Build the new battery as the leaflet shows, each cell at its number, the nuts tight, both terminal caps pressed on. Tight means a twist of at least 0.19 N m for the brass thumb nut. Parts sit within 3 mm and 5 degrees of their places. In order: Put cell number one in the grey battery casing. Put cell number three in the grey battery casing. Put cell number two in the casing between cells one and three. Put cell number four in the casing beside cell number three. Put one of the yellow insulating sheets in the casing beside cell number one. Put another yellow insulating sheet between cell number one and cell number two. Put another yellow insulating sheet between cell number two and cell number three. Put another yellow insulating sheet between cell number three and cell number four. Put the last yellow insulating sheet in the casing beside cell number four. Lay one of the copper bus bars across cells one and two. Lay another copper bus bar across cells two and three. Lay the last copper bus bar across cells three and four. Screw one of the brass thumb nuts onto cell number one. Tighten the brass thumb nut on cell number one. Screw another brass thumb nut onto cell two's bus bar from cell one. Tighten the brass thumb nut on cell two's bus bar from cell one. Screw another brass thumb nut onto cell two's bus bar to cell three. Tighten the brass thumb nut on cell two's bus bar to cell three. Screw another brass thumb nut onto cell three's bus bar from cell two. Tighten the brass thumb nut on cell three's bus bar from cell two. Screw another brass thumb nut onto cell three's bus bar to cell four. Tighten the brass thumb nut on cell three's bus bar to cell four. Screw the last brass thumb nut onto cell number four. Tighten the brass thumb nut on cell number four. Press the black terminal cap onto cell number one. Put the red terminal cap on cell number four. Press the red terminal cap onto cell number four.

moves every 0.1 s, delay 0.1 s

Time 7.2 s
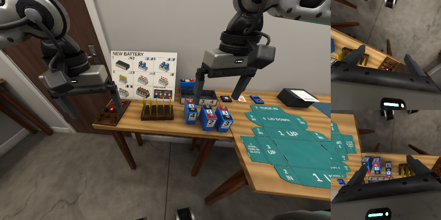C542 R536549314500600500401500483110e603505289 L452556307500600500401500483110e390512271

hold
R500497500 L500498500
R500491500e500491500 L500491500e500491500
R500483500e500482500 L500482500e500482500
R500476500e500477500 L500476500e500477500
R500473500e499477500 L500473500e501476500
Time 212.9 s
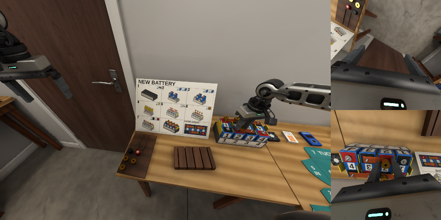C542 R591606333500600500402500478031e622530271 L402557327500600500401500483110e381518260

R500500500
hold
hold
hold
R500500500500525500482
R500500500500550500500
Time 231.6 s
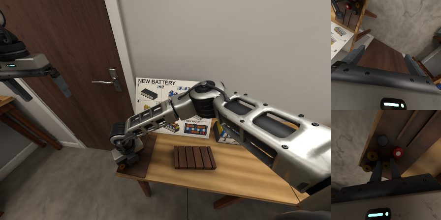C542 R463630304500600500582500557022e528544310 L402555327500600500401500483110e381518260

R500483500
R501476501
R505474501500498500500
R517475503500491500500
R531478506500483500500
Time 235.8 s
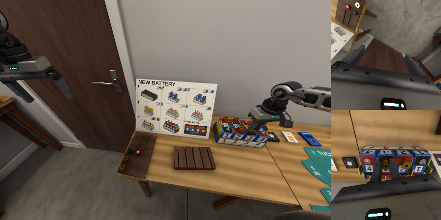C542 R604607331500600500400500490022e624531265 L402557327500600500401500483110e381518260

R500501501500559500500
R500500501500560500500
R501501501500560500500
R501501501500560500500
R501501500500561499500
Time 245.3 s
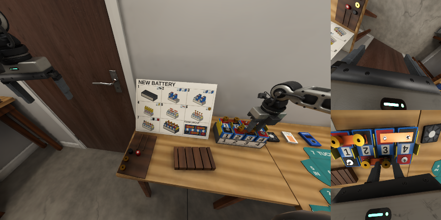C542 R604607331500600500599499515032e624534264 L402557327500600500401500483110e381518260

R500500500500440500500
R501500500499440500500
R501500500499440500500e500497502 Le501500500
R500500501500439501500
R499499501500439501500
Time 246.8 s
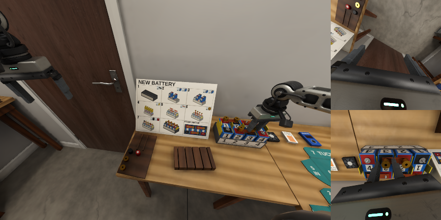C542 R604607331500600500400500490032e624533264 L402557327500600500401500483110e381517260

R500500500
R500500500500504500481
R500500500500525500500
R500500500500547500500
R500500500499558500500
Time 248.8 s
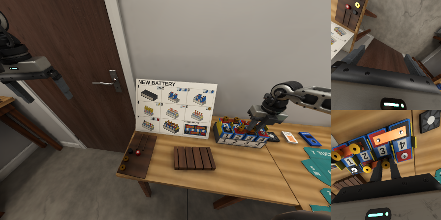C542 R604607331500600500594500467022e624534263 L402557327500600500401500483110e381517259

R500500499500560500500
R500500499499560500500
R499500499500560500500
R499500499500561500500
R499500499500561500500
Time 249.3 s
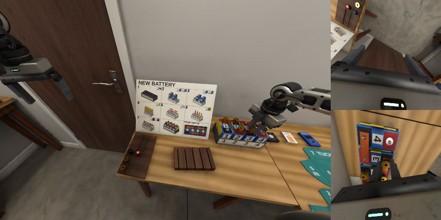C542 R604608331500600500513500401022e624535264 L402558327500600500401500483110e381518259

R499500499500560500500
R499500500500560500500
R499500500500552500510
R499500500500511500500
R499500500500467500500
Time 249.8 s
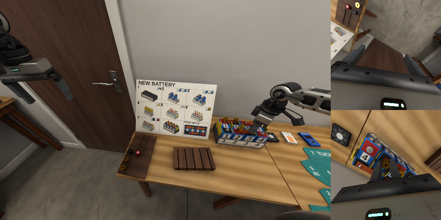C542 R604608331500600500424500435031e624535264 L402558327500600500401500483110e381518259

R500500500500444500500
R501500500500440500500
R501500500500440500500
R500500500500440500500
R500500500500439500500
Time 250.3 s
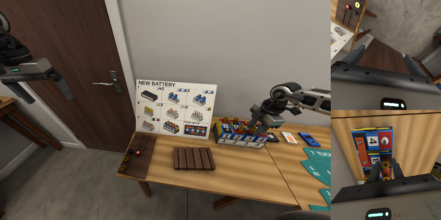C542 R604608331500600500515500401032e624535264 L402558327500600500401500483110e381518259

R500500500500439500500e500497502 Le501500500
R500500500500440500500
R500499501500440500500
R500501499499440500500
R500500500500440500500
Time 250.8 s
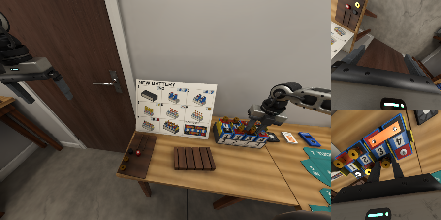C542 R604607331500600500595500470032e624534264 L402558327500600500401500483110e381517259

R500500500500439500500
R500500500500439500500
R500500500500440500500
R500500500500440500500
R500500500500440500500
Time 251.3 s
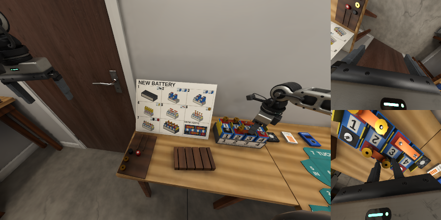C542 R604607331500600500569500572032e624534264 L402558327500600500401500483110e381517259

R500500500499440500500
R500500500500440500500
R500500500500439501500
R500500500500439500500
R500500500500440500500
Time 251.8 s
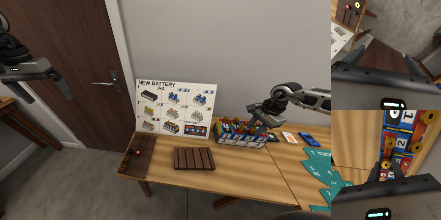C542 R604607331500600500465500594032e624535263 L402558327500600500401500483110e381517259

R500500500500440500500
R500500500500440500500
R500500500500440500500e500497502 Le501500500
R500500500499444500500
R500499501500464500500
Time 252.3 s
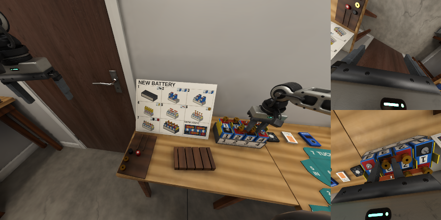C542 R604607331500600500401500511032e624534264 L402558327500600500401500483110e381517259

R500501499500486500500
hold
hold
R500500500500525500481
R500500500500550500500
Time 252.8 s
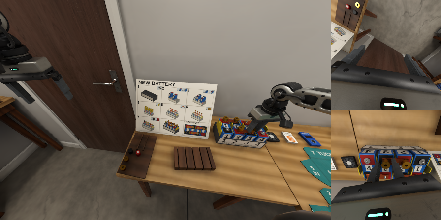C542 R604607331500600500400500493032e624534264 L402558327500600500401500483110e381517259

R500500500500560500500
R500500500500560500500
R500500500500560500500
R501500500500560500500
R501500500500561500500
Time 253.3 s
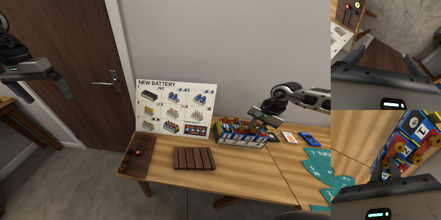C542 R604607331500600501448499585022e624534264 L402558327500600500401500483110e381517259

R501500500500561500500
R501500500500560500500
R501500500499560500500
R501500499500561500500
R501500499500561500500
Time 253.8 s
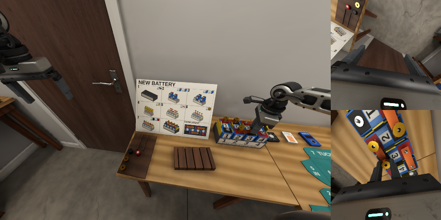C542 R604607331500600500553500584022e624535264 L402558327500600500401500483110e381517259

R501500499500560500500
R500500499499560500500
R500500499499561500500e500497501 Le501500500
R500500499500561500500
R500500499500560500500
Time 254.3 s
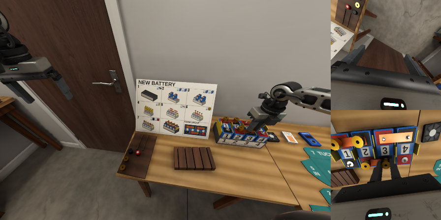C542 R604607331500600500599500489022e624534264 L402557327500600500401500483110e381517259

R500500499500560500500
R500500499499560500500
R500500499499561500500
R500500499500561500500
R499500499500560500500
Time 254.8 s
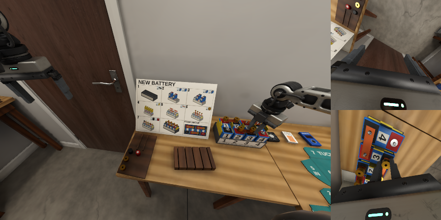C542 R604607331500600500534500406022e624534264 L402557327500600500401500483110e381517259

R499500499500560500500
R499500499500560500500
R499500500500560500500
R499500500500552500510
R500500500500512500500
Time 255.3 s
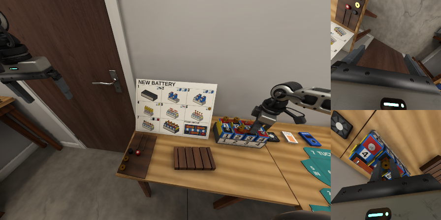C542 R604607331500600500432500427022e624534264 L402557327500600500401500483110e381517259

R500500500500467500500
R500500500500445500500
R500499500500441500500
R500499500500441500500e500496501 Le501500500
R500500500500440500500
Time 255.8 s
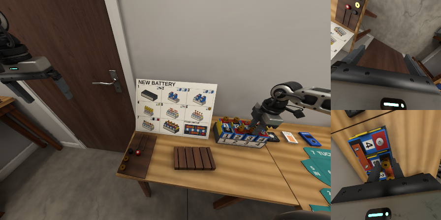C542 R604607331500600500492500400032e624534264 L402557327500600500401500483110e381517259

R500499501500440500500
R500501499499440500500
R500501500500441500500
R500500500500441500500
R500500500500440500500
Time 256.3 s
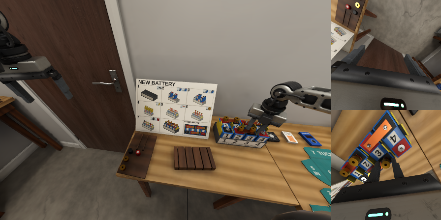C542 R604607331500600500585500447032e624534264 L402557327500600500401500483110e381517259

R500500500500440500500
R500500501500441500500
R500500500500441500500
R500500500500440501500
R500500500500440501500
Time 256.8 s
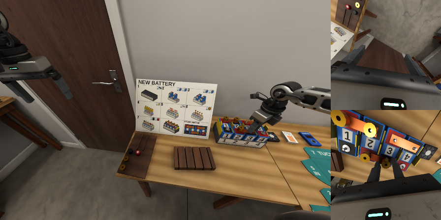C542 R604607331500600500585500552032e624534264 L402557327500600500401500483110e381517259

R500500500500441500500
R500500500500441500500
R500500500500440500500
R500500500500444500477
R500500500500465500500
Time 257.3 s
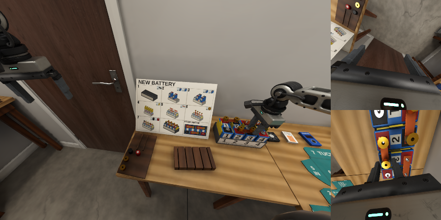C542 R604607331500600500493500600029e624534264 L402557327500600500401500483110e381517259

R500500500500487500500
hold
hold
hold
R500500500500525500500
R500500500500549500500
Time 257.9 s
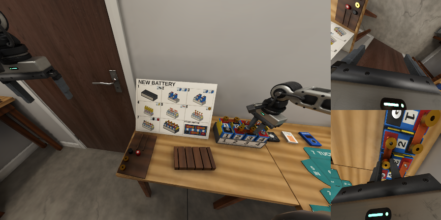C542 R604607331500600500472500596022e624534264 L402557327500600500401500483110e381517259

R501500500500558500500
R500500499500559500500
R500500499500559500500
R500500499500559500500
R500500499500559500500
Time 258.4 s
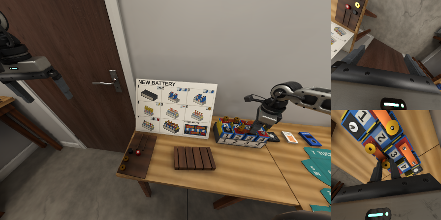C542 R604607331500600500566500575022e624534263 L402557327500600500401500483110e381517259

R500500499500559500500
R500500499500559500500
R500500499500559500500
R500500499500560500500
R500500499500560500500
